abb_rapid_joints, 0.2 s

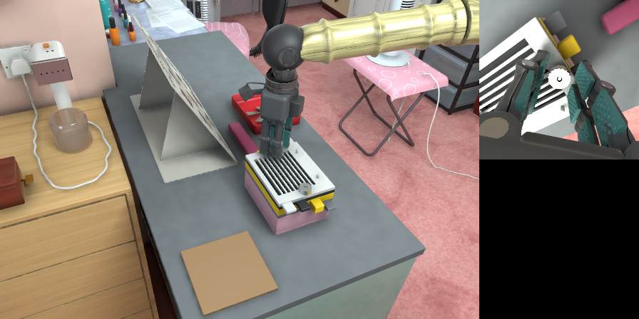R joints 117 40 66 96 -70 -82 -149, 781 -189 123, 0 1 -100, 32 -95 0, 35. Torso joints 506. Base. Camera 331 394 705, 52 -55 -65, -71 -70 2
MoveAbsJ [117.0,40.5,65.5,96.4,-70.3,-81.8,-148.9], vmax, fine, tool0;
g_MoveTo 34.7;
Set_torso [505.5];
Set_base [0.0,0.0,0.0];

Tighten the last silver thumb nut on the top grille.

MoveAbsJ [116.9,40.6,65.6,96.5,-70.4,-81.7,-150.3], vmax, fine, tool0;
g_MoveTo 0.0;
